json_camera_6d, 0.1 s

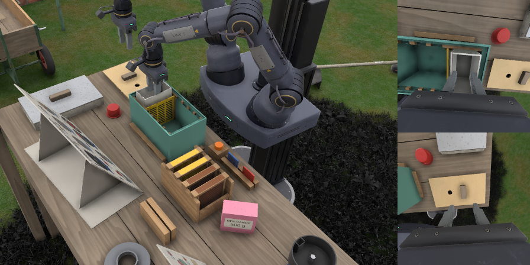R -281 -346 1556, -4 71 71, -61 -58 54, 45. L -158 -146 1419, -4 71 70, -62 -57 54, 33. Base. Camera 1049, 4 -71 -71
{"right": {"position": [-0.281, -0.346, 1.556], "rotation": [-0.793, 0.407, -0.453, -0.608, -0.578, 0.544], "gripper": 0.045}, "left": {"position": [-0.158, -0.146, 1.419], "rotation": [-0.787, 0.411, -0.461, -0.616, -0.574, 0.540], "gripper": 0.033}, "base": [0.000, 0.000, 0.000]}

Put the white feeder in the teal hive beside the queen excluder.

{"right": {"position": [-0.281, -0.346, 1.556], "rotation": [-0.793, 0.408, -0.453, -0.608, -0.579, 0.544], "gripper": 0.045}, "left": {"position": [-0.159, -0.129, 1.435], "rotation": [-0.787, 0.410, -0.461, -0.616, -0.574, 0.540], "gripper": 0.036}, "base": [0.000, 0.000, 0.000]}
